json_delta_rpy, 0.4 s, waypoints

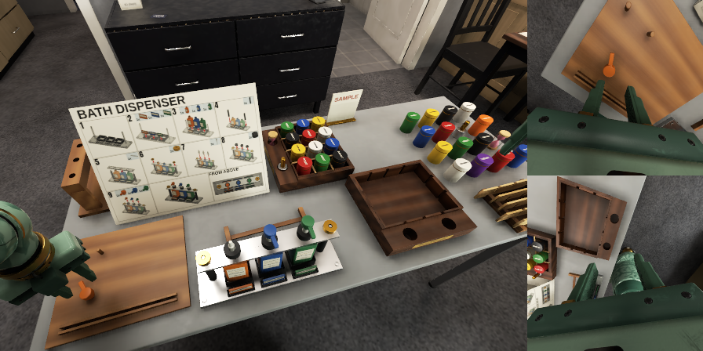R 415 -423 310, 1 1 -100, -71 -71 -1, 59. L 292 361 87, -1 0 -100, 69 -72 0, 34. Base. Head 0 51. Camera 152 0 592, 63 0 -78, 0 -100 0

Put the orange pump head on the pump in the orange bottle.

{"right": {"position": {"x": 0.4, "y": -0.8, "z": -0.5}, "rotation": {"roll": 0.0, "pitch": 0.2, "yaw": 0.1}}, "left": {"position": {"x": -3.7, "y": 16.4, "z": -23.4}, "rotation": {"roll": 0.1, "pitch": -0.1, "yaw": 0.2}}, "base": {"forward": 0.0, "left": 0.1, "turn_left": 0.0}}
